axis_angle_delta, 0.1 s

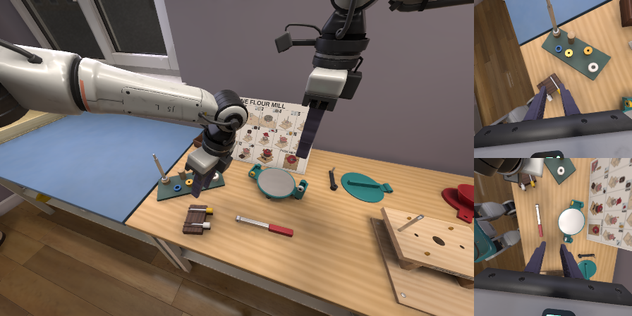R 424 -193 294, 0 -2 -100, 82 -58 1, 38. L 446 69 143, 5 35 -94, 81 -57 -16, 34. Base. Camera 153 -8 519, 74 -7 -67, -10 -100 0

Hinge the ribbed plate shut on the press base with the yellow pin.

right position: 0.6 -2.4 -1.4; rotation: -0.11 0.01 -0.99 9.1
left position: -0.4 -1.9 -1.9; rotation: 0.29 -0.41 0.87 9.2
base: 0.0 0.0 0.0
